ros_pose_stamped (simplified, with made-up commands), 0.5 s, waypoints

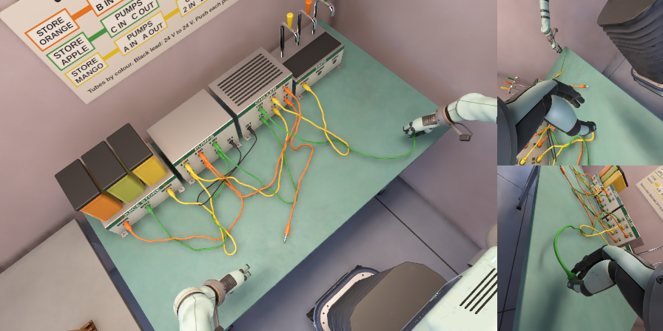R 438 -461 56, 9 -7 -99, 67 74 1, 9, tips 13 26 104, 20 48 106, 4 48 105. L 453 296 147, 12 -1 -99, 2 100 -1, 39, tips 12 -13 104, 18 -65 105, 4 -65 105. Base. Camera 321 231 1104, 36 -18 -92, -64 -76 -10
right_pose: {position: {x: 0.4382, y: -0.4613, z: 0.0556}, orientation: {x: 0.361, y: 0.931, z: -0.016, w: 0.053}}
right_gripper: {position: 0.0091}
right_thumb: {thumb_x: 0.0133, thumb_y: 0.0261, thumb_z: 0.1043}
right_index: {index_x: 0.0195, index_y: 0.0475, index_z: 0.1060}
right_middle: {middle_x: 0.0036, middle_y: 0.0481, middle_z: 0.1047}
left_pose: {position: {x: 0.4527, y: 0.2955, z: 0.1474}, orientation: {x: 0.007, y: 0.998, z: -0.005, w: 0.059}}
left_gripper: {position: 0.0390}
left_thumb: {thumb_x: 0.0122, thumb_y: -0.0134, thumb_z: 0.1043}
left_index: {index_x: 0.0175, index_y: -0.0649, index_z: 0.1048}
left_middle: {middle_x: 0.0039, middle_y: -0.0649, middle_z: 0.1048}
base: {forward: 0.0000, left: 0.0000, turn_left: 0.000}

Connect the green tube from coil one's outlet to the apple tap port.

right_pose: {position: {x: 0.4485, y: -0.4622, z: 0.0587}, orientation: {x: 0.182, y: 0.981, z: -0.003, w: 0.059}}
right_gripper: {position: 0.0000}
right_thumb: {thumb_x: 0.0152, thumb_y: 0.0454, thumb_z: 0.0974}
right_index: {index_x: 0.0170, index_y: 0.0335, index_z: 0.1002}
right_middle: {middle_x: 0.0038, middle_y: 0.0427, middle_z: 0.1024}
left_pose: {position: {x: 0.4526, y: 0.2956, z: 0.1473}, orientation: {x: 0.008, y: 0.998, z: -0.005, w: 0.059}}
left_gripper: {position: 0.0400}
left_thumb: {thumb_x: 0.0122, thumb_y: -0.0140, thumb_z: 0.1045}
left_middle: {middle_x: 0.0039, middle_y: -0.0651, middle_z: 0.1048}
base: {forward: -0.0008, left: 0.0003, turn_left: 0.000}
